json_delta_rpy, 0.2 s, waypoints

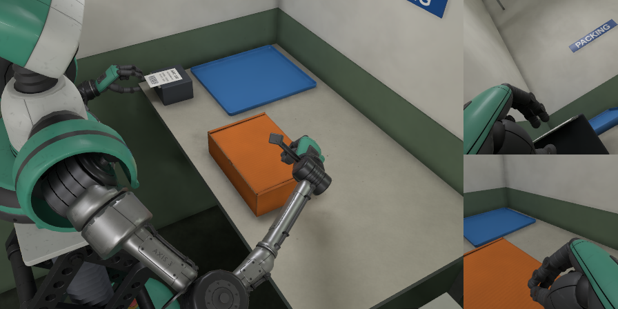R 510 -130 168, -11 63 -77, 89 41 20, 0, tips 15 42 124, 23 49 125, 6 49 124, -10 40 65, -21 39 59. L 338 496 79, 89 -16 -42, -42 4 -91, 30, tips 15 -24 124, 24 -69 125, 6 -69 125, -10 -40 66, -21 -39 59. Base. Camera -5 -806 957, 35 65 -68, 88 -48 -1

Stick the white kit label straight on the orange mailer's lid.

{"right": {"position": {"x": 0.0, "y": -0.1, "z": 0.0}, "thumb": {"thumb_x": 2.0, "thumb_y": 16.9, "thumb_z": -7.4}, "index": {"index_x": -2.1, "index_y": -8.8, "index_z": -3.8}, "middle": {"middle_x": -1.1, "middle_y": -8.0, "middle_z": -4.0}, "ring": {"ring_x": 0.0, "ring_y": 0.0, "ring_z": -2.9}, "little": {"little_x": 0.7, "little_y": 0.1, "little_z": -2.5}}, "left": {"position": {"x": 10.9, "y": -1.3, "z": -1.9}, "thumb": {"thumb_x": 0.1, "thumb_y": -0.7, "thumb_z": 0.1}, "index": {"index_x": 0.0, "index_y": -0.1, "index_z": 0.0}, "middle": {"middle_x": 0.0, "middle_y": -0.8, "middle_z": 0.1}, "ring": {"ring_x": -0.1, "ring_y": -0.1, "ring_z": 0.3}, "little": {"little_x": -0.6, "little_y": 0.7, "little_z": 0.4}}, "base": {"forward": 0.1, "left": 0.0, "turn_left": 0.0}}
